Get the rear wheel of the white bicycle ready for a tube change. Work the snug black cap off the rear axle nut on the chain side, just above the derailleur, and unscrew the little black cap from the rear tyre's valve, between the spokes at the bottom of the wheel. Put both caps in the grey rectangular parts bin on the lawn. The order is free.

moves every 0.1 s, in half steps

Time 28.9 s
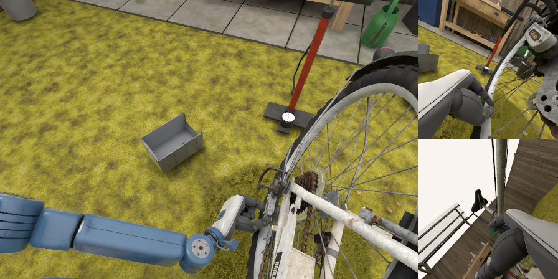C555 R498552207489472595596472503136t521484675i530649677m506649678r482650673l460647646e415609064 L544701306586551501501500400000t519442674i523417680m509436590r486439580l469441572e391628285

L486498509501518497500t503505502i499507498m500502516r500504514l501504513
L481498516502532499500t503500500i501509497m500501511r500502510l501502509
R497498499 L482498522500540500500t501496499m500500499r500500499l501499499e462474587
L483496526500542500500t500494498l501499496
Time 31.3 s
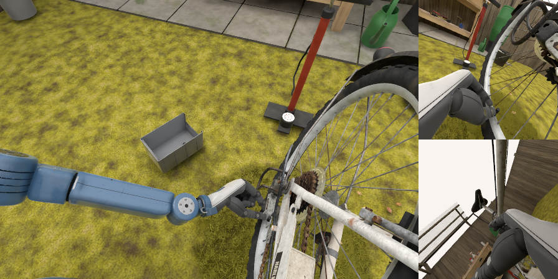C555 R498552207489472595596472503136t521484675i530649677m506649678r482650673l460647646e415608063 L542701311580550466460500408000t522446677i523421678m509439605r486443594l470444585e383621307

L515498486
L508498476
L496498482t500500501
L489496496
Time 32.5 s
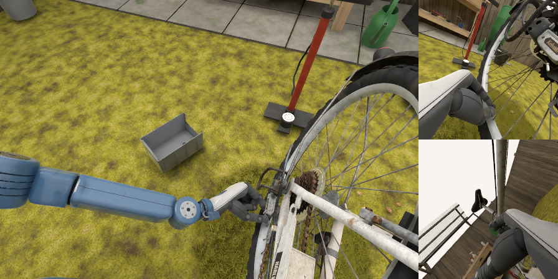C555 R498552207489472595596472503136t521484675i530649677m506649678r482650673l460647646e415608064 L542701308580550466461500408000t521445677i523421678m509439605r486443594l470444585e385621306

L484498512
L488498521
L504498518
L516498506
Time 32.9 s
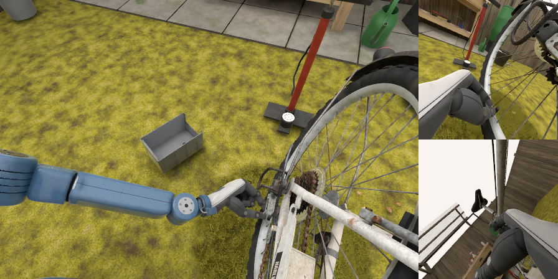C555 R498552207489472595596472503136t521484675i530649677m506649678r482650673l460647646e415608064 L542701311580550466460500408000t522445677i523421678m509439605r486443594l470444585e383621307

L517498485
L508496476
L496496482
L488496497
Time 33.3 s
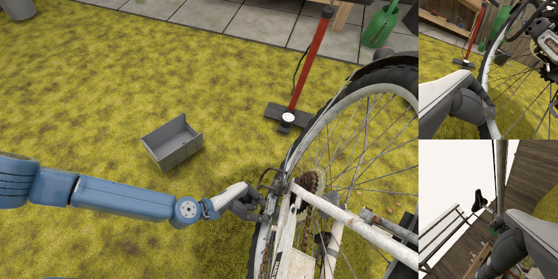C555 R498552207489472595596472503136t521484675i530649677m506649678r482650673l460647646e415608064 L542701308580550466461500408000t521446677i523420678m509439605r486443594l470444585e385621306

L483498510i500501500
L489498519
L504498518
L514498507
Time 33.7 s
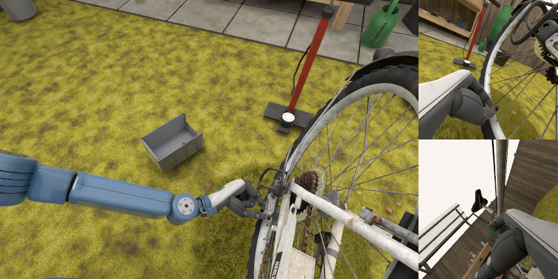C555 R498552207489472595596472503136t521484675i530649677m506649678r482650673l460647646e415608064 L542701311580550466460500408000t522446677i523421678m509439605r486443594l470444585e383621307

L516498488
L508498476
L496496482
L488496497
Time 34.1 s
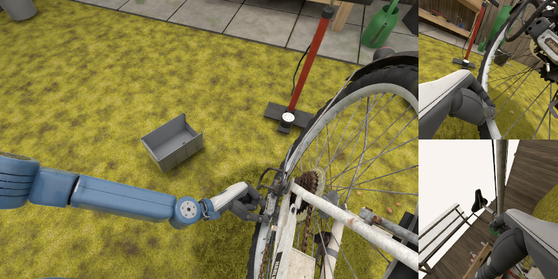C555 R498552207489472595596472503136t521484675i530649677m506649678r482650673l460647646e415608064 L543701308580550466461500408000t521446677i523420679m509439605r486443594l470444585e385621306

L483498510
L490498520
L502498519
L514498507
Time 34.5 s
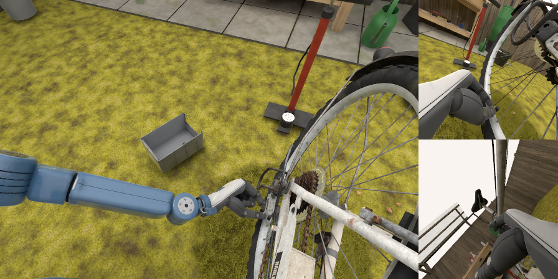C555 R498552207489472595596472503136t521484675i530649677m506649678r482650673l460647646e415608064 L542701311580550466460500408000t522446677i523421678m509439605r486443594l470444585e383621307

L517498485
L508498476
L496496482
L488496497
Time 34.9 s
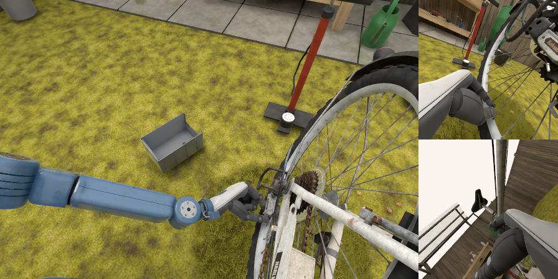C555 R498552207489472595596472503136t521484675i530649677m506649678r482650673l460647646e415608064 L542701308580550466461500408000t521446677i523420678m509439605r486443594l470444585e385621306

L483498510
L490498520
L502498519
L516498506
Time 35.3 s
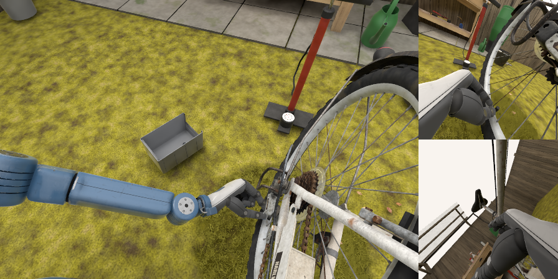C555 R498552207489472595596472503136t521484675i530649677m506649678r482650673l460647646e415608064 L541701311580550466461500408000t522446677i523421678m509439605r486443594l470444585e383621307

L515498486
L508498476
L496496482
L488496497
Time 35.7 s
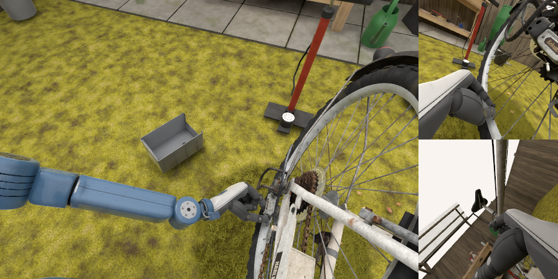C555 R498552207489472595596472503136t521484675i530649677m506649678r482650673l460647646e415608064 L542701308580550466461500408000t521446677i523420678m509439605r486443594l470444585e385621306

L484498512
L488500521e495494513
L504498518
L516496506
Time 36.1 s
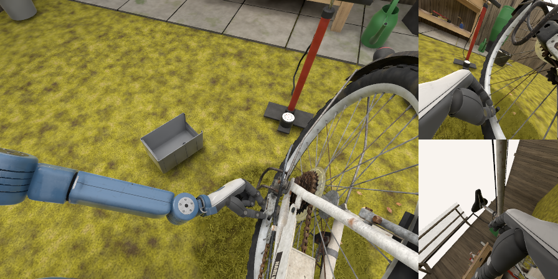C555 R498552207489472595596472503136t521484675i530649677m506649678r482650673l460647646e415608064 L542701311580550466461500408000t522446677i523421678m509439605r486443594l470444585e383620308

L516498483
L508498476
L496498482
L490496494
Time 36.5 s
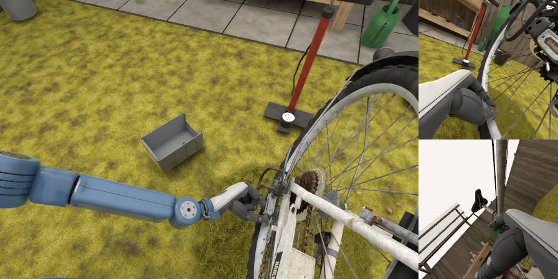C555 R498552207489472595596472503136t521484675i530649677m506649678r482650673l460647646e415608064 L543701308580550466461500408000t521445677i523420678m509439605r486443594l470444585e385621306

L489498501
hold
hold
hold
L492498511
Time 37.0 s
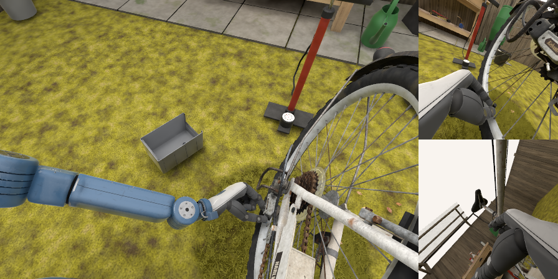C555 R498552207489472595596472503136t521484675i530649677m506649678r482650673l460647646e415608064 L542701308580550466461500408000t522446677i523421678m509439605r486443594l470444585e384621307

L487498519
L487498519
hold
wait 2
L500496500
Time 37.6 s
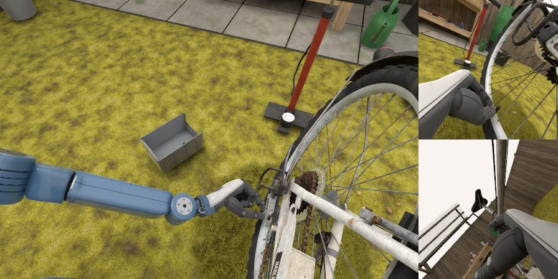C555 R498552207489472595596472503136t521484675i530649677m506649678r482650673l460647646e415608064 L540701311580550466461500408000t522446677i523421678m509439605r486443594l470444585e382621308

L502496499
L512498501
L520498499
L521498488
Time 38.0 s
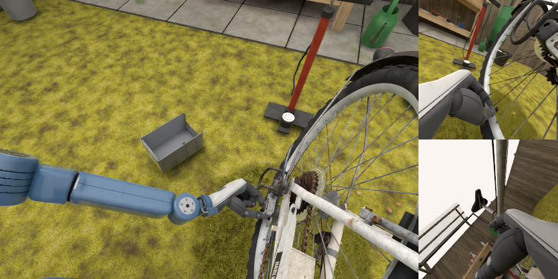C555 R498552207489472595596472503136t521484675i530649677m506649678r482650673l460647646e415608064 L542701311580550465460500408000t522446677i523421678m509439605r486443594l470444585e384621307

L511498477
L498498481
L488496494
L485498510
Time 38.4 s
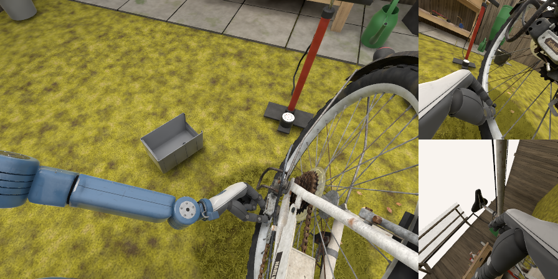C555 R498552207489472595596472503136t521484675i530649677m506649678r482650673l460647646e415608064 L542701308580550466461500408000t521446677i523420678m509439605r486443594l470444585e384621306

L484498519
L491498518
hold
hold
hold
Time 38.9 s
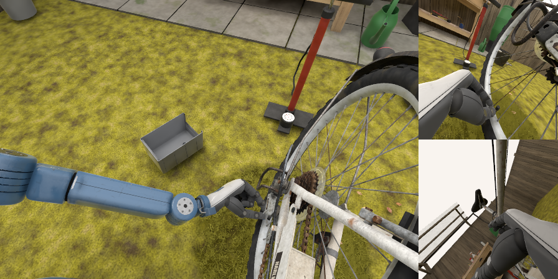C555 R498552207489472595596472503136t521484675i530649677m506649678r482650673l460647646e415608063 L540701311579550466460500408000t522446677i523421678m509439605r486443594l470444585e383621308

L502498499500510500500t500502500i500499500
L507498497500518500500t500503500i500498500
L513496496t500502500
L517496490500506500500
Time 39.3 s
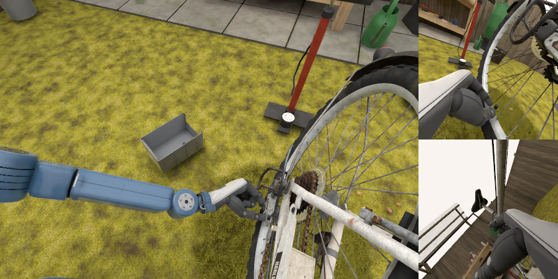C555 R498552207489472595596472503136t521484675i530649677m506649678r482650673l460647646e415608064 L541701310577550459453500412000t521448677i523419678m509439605r486443594l470444585e384620309

L517496490
L514498491
L509496491
L507496492
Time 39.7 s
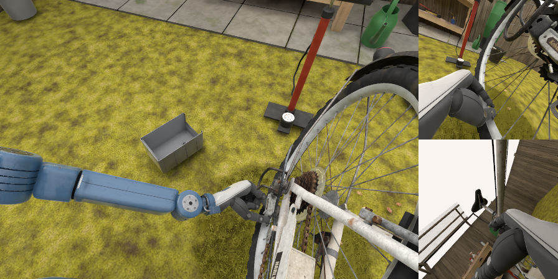C555 R498552207489472595596472503136t521484675i530649677m506649678r482650673l460647646e415608064 L544701308576550459453500412000t521448677i523419678m509439605r486443594l470444585e387620308

L505496493
hold
hold
hold
Lt501497499i500503499r500500499l500500499
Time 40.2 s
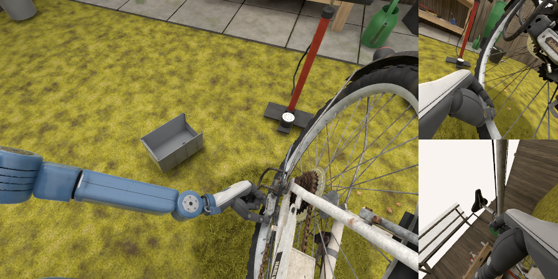C555 R498552207489472595596472503136t521484675i530649677m506649678r482650673l460647646e415608064 L544701308576550459453500412000t520448676i523419678m509439605r486443594l470444585e387620308

Lt502495499i501505499m500500496r500500496l501500496
hold
Lm500500495r500500496l501499496
Lm500500495r500500496l500499496
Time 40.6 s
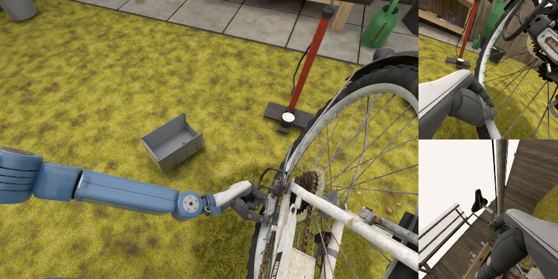C555 R498552207489472595596472503136t521484675i530649677m506649678r482650673l460647646e415608064 L544701308576550459453500412000t520447676i523420678m509438600r486443589l470444580e387620308

hold
Lm500500496r500499497l500499497
hold
L499496498m500499498r499498498
L496494500
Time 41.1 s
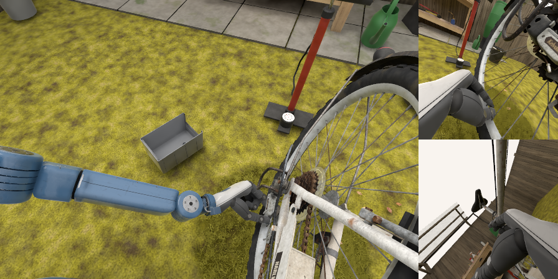C555 R498552207489472595596472503136t521484675i530649677m506649678r482650673l460647646e415608064 L544701308576550459453500412000t520447676i523419679m509438595r486442585l470443577e387620308

L496492500
L497490499t501496499i500505498m500500499
L499488498
L500486500
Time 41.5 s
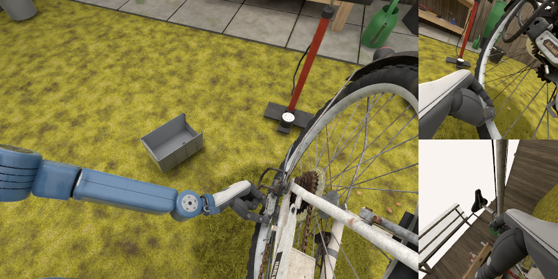C555 R498552207489472595596472503136t521484675i530649677m506649678r482650673l460647646e415608064 L544700308576550459453499412000t520447676i523420678m509437594r486441584l469442576e386619309

L500484500
L498482501
L498484501
L495488503
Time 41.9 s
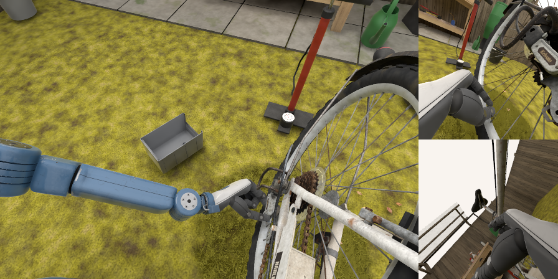C555 R498552207489472595596472503136t521484675i530649677m506649678r482650673l460647646e415608064 L544697308576550459453500412000t521445676i523423677m509437594r486441584l469442576e385618312

L483490506i500499500m500500501
L468494513i500500501m500500502r500500501
L456494519t500500501i500499502m499501512r500502510l501502508
L456494519t500498501i500502501m499501511
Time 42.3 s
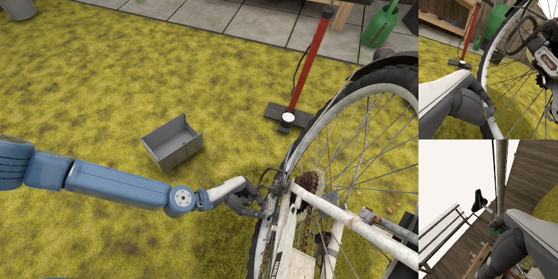C555 R498552207489472595596472503136t521484675i530649677m506649678r482650673l460647646e415608063 L538696310576550459453500412000t521444676i523423678m509438598r486442587l470443579e380617315

L471494514i500504500
Lt500499499i500503499
Lt500495498i501507498m500500497r500499497l500500498
L500498500t500496499i501505499m500501495r500500496l500500496
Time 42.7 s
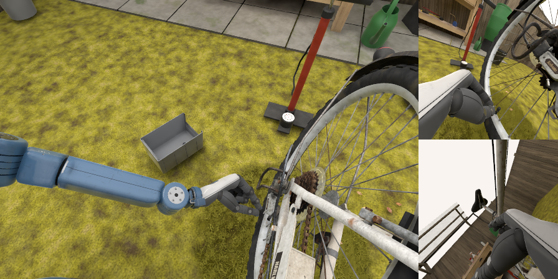C555 R498552207489472595596472503136t521484675i530649677m506649678r482650673l460647646e415608064 L535696312576550459453500412000t521443676i523425678m508438606r486443594l470445584e376616316

Lm500500495r500500496
L502500499500498500500r500500497
L513510498500494500500t500498499i500501499m500500501r500499500l501500500
L522520496500490500500t500501499i499498499m500500504r500500503l501500503
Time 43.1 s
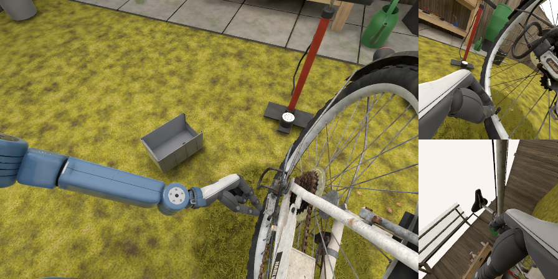C555 R498552207489472595596472503136t521484675i530649677m506649678r482650673l460647646e415608064 L535696312577550460454499411000t521443677i524426679m509439600r486443589l470444581e377617315

L529524495502488499500t500502500i499496500
L528520498502488499500m500500503r500500503
L526512499m500500502r500500502l500500502
L522504496i500499500
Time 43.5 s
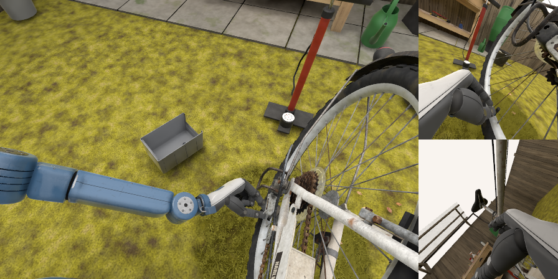C555 R498552207489472595596472503136t521484675i530649677m506649678r482650673l460647646e415608064 L541700311580550465460500408000t521445677i523422678m509439605r486443593l470445584e384620308

L517498485
L508496476
L496496482
L488498493t502503501
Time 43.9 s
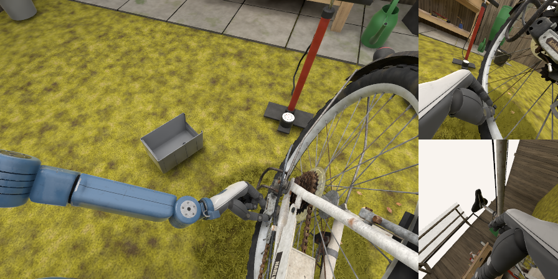C555 R498552207489472595596472503136t521484675i530649677m506649678r482650673l460647646e415608064 L543701308580550466461500408000t520445677i523421678m509439606r486443594l470445585e385621306

L483498515
L484498521t500501500
L490498516
L495498503
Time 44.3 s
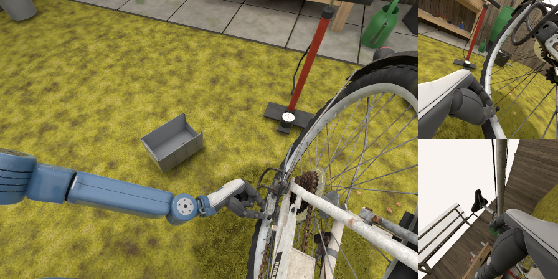C555 R498552207489472595596472503136t521484675i530649677m506649678r482650673l460647646e415608063 L540701311580550466461500408000t521446677i523421678m509439606r486443594l470445585e383620308

hold
hold
L506498499500514500500
L513498498500524500500t500502500i499497500
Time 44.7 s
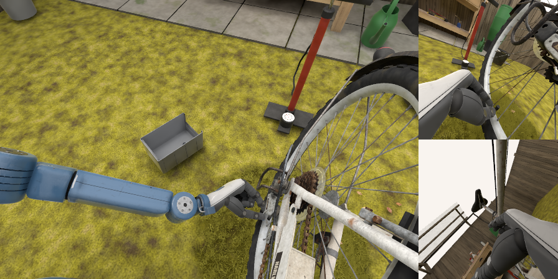C555 R498552207489472595596472503136t521484675i530649677m506649678r482650673l460647646e415608064 L541701311578550462456500410000t521446677i523421678m509439606r486443594l470445585e383620308

L518496500500522500500
L519498493500514500500i500498500
L519496493
L515498490
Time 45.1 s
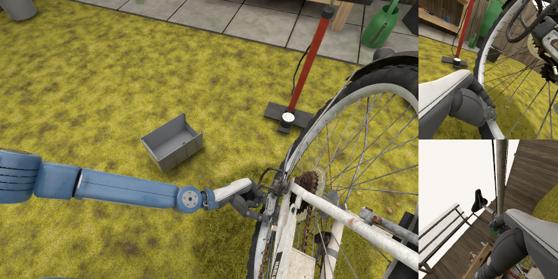C555 R498552207489472595596472503136t521484675i530649677m506649678r482650673l460647646e415608064 L544701309574550455448500415000t521449677i523419678m509438606r486443594l470445585e386620308

L510496493
L507496492
L505496491500498500500t501500500
L503498492500496500500t501498500i500501500
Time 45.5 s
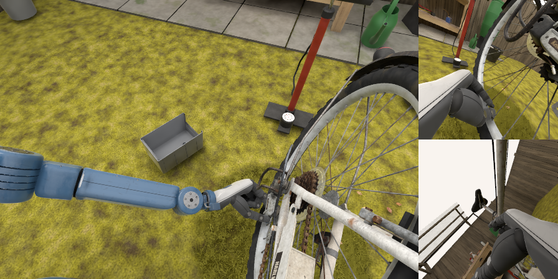C555 R498552208489472595596472503136t521484675i530649677m506649678r482650673l460647646e415608064 L545701309574550456449500414000t520448677i523419678m509438606r486443594l470445585e387620308

L503498492500494500500t502494499i501505499m500500497r500500497l500500498
L504496494500492500500m500501495r500500496l501500496
L504496494500492500500r500500496
L503496492500492500500m500500495r500500496l501499496
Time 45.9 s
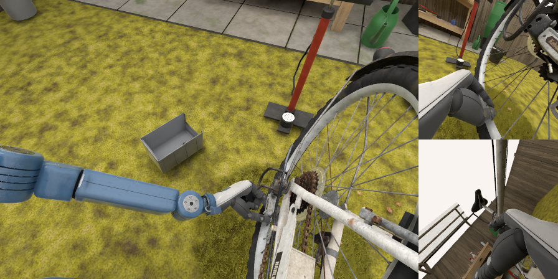C555 R498552207489472595596472503136t521484675i530649677m506649678r482650673l460647646e415608063 L545701308577550460454500411000t520447677i523420678m509439601r486443590l470445581e387620309

L503496492499492498500m500500495r500500496l501499496
L503498492499492498500
Lm500499497r500499497l500499498
hold
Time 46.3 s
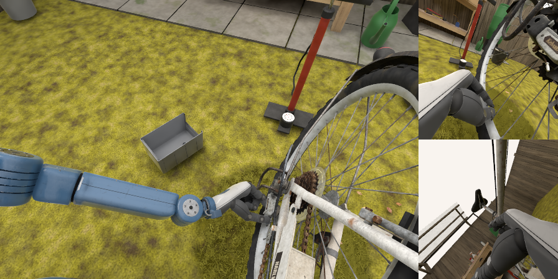C555 R498552207489472595596472503136t521484675i530649677m506649678r482650673l460647646e415608064 L544701308578550463457500409000t520447677i523420679m509438596r486442585l470443577e387620307

hold
L503496496500496500500m500500498r499498499l500499499
L500496496500492500500
L498494496500490500500
L498492496500490500500
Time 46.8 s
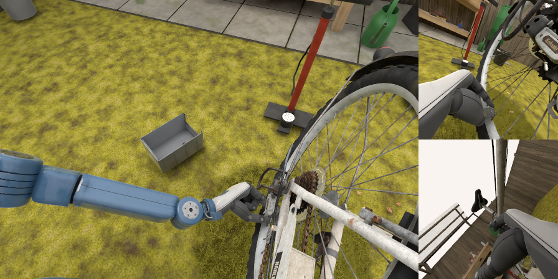C555 R498552207489472595596472503136t521484675i530649677m506649678r482650673l460647646e415608064 L544701308580550466461500408000t520447677i523420679m509437594r486441584l469442576e386621306

L498490496500490500500
L498490496499492498500
hold
L502494499500498500500
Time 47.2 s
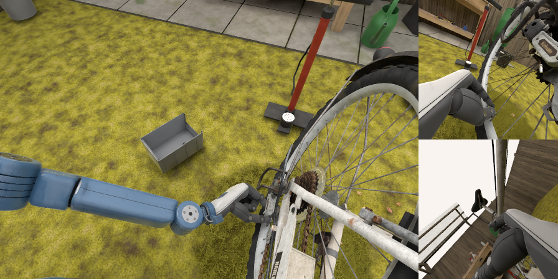C555 R498552207489472595596472503136t521484675i530649677m506649678r482650673l460647646e415608064 L544699308581550470466500406000t520446677i523420679m509438594r486441584l469442576e386621305

L502496499
hold
hold
L500494500
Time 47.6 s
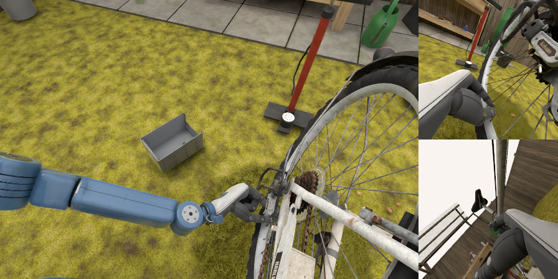C555 R498552207489472595596472503136t521484675i530649677m506649678r482650673l460647646e415608064 L544699308581550471466500406000t520446677i523420678m509438594r486441584l469442576e386621305

L500490500
L498488501
L498488501
L496488502
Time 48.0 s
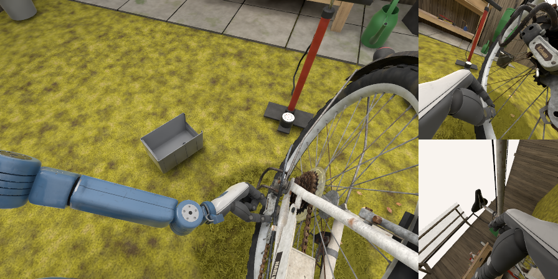C555 R498552207489472595596472503136t521484675i530649677m506649678r482650673l460647646e415608064 L544698308581550471466500406000t521447677i523420678m509438594r486441584l469442576e385621306

L495488503
L483490506
L472494511
L458494518
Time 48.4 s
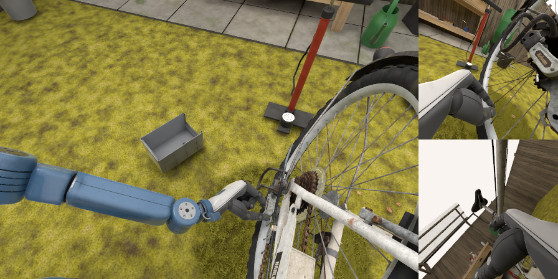C555 R498552207489472595596472503136t521484675i530649677m506649678r482650673l460647646e415608063 L541696309581551471467500406000t521447677i523420678m509438594r486441584l469442576e382620309

L447492523
L432488530
L424486536502500499500
L419484554509502505500
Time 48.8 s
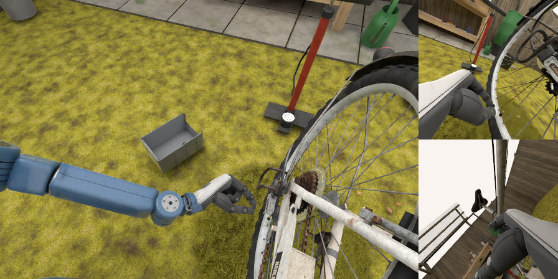C555 R498552207489472595596472503136t521484675i530649677m506649678r482650673l460647646e415608063 L528694315581551472467500406000t521447677i523420678m509438594r486441584l469442576e370618314

L421486571516506510500
L425488585521508516500
L431492588525508519500
L434492594526508521500
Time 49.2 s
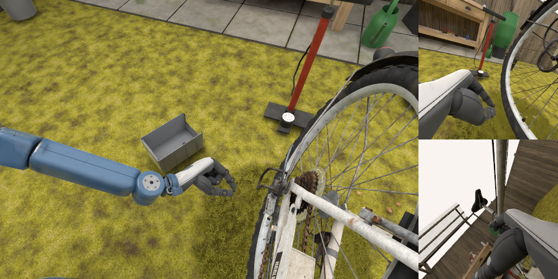C555 R498552207489472595596472503136t521484675i530649677m506649678r482650673l460647646e415608064 L513693330575562476463509408000t521447677i523420678m509438594r486441584l469442576e360607328

L434492594526510521500
L434490594526510521500
L435492591526508523500
L435494591526508523500
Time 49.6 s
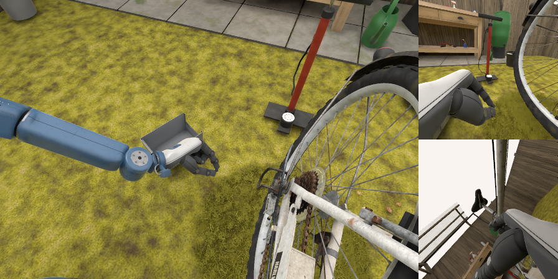C555 R498552208489472595596472503136t521484675i530649677m506649678r482650673l460647646e415608064 L499693349563576485456519413000t521447677i523420678m509438594r486441584l469442576e354593342

L435494591526508521500
L432494590526508521500
L434492589526508521500
L434494589526508523500
